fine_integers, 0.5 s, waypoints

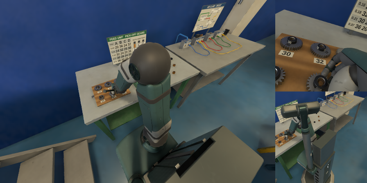R 508 69 859, 15 36 -92, 92 -39 0, 16, tips 17 25 107, 17 68 108, 6 43 74. Base. Camera 4 133 1462, 53 -33 -78, -53 -85 0
50757,6916,85944,-23960,-15933,-4824,1591,1731,2487,10654,1727,6807,10829,621,4349,7412,0,0,0

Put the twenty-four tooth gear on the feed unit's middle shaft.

50759,6910,85947,-23927,-15952,-4821,0,1808,3489,10328,1931,5505,10295,623,4349,7112,0,0,0
